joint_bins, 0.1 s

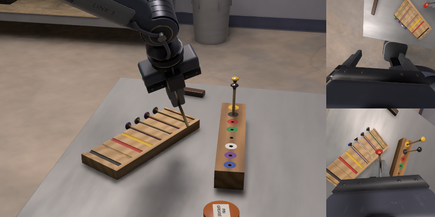R joints -26 65 -5 64 11 43 82, 589 122 113, 11 43 -89, 90 34 27, 5. L joints 4 6 -3 95 -20 77 -3, 400 335 310, 0 0 -100, 0 -100 0, 110. Torso joints 538. Camera 705 -888 607, -13 88 -45, 99 14 -1

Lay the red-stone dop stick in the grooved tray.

115 127 118 137 117 128 130 0 128 128 128 128 128 128 128 255 128
